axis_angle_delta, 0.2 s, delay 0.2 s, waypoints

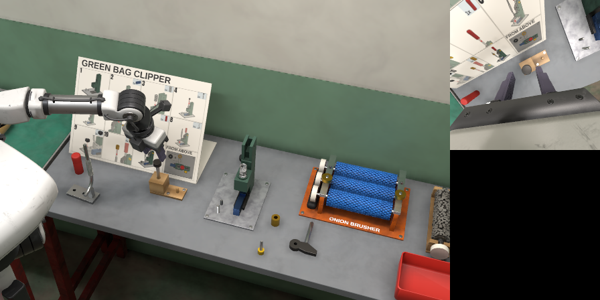R 718 41 152, 30 2 -95, 3 -100 -1, 44. Base. Camera -159 -794 1291, 60 41 -69, 57 -82 1

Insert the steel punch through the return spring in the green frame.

position: 0.1 -0.2 -1.8; rotation: 0.64 0.51 0.58 0.2
